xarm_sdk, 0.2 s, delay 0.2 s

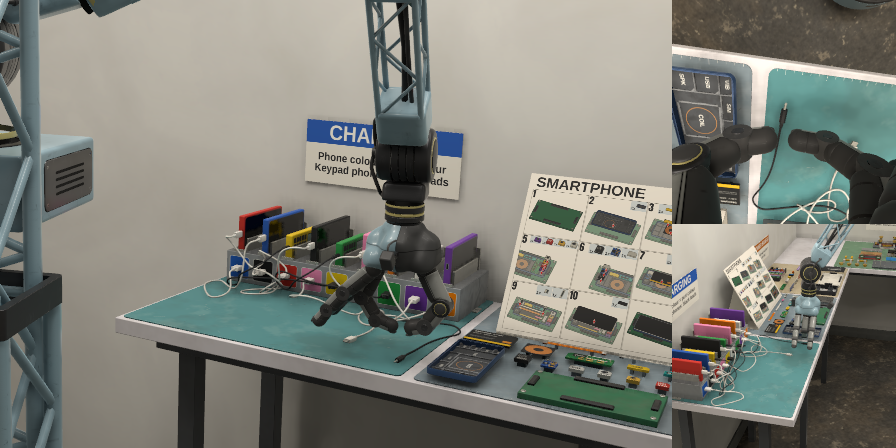R 460 -502 50, 4 -3 -100, 26 97 -2, 9, tips 0 -19 158, 30 124 157, 0 14 160, -30 124 157. Camera -938 -542 495, 97 10 -20, 12 -99 5
arm.set_servo_cartesian([459.8, -501.8, 49.6, -179.1, 2.6, 165.0])
arm.set_gripper_position(53)
arm.move_thumb(0.0, -18.6, 157.6)
arm.move_index(30.3, 123.8, 157.3)
arm.move_middle(0.0, 14.2, 159.6)
arm.move_ring(-30.3, 124.4, 157.2)

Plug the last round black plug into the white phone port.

arm.set_servo_cartesian([461.2, -501.0, 24.1, -179.1, 2.6, 164.8])
arm.set_gripper_position(64)
arm.move_thumb(0.0, -18.7, 158.2)
arm.move_index(30.3, 124.6, 156.8)
arm.move_middle(0.0, 16.6, 160.6)
arm.move_ring(-30.3, 125.0, 157.0)
